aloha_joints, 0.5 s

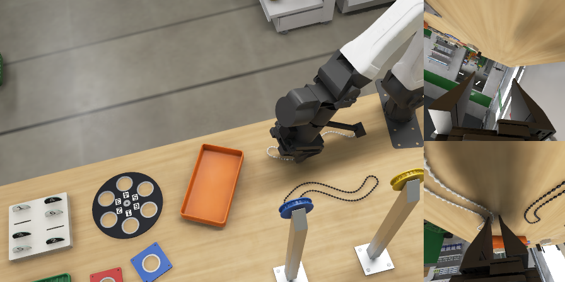R joints 24 -10 140 23 93 8, 309 -193 874, 43 14 -89, -28 96 1, 18. L joints -9 -75 164 26 80 9, 272 297 959, 91 -3 -41, -6 98 -21, 75. Camera 428 311 1805, 7 -51 -85, -99 3 -10
[-0.157, -1.304, 2.857, 0.451, 1.395, 0.151, 1.00, 0.418, -0.173, 2.450, 0.398, 1.621, 0.131, 0.24]

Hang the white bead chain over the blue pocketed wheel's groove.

[-0.157, -1.304, 2.857, 0.451, 1.395, 0.151, 1.00, 0.419, -0.173, 2.452, 0.394, 1.635, 0.126, 0.00]
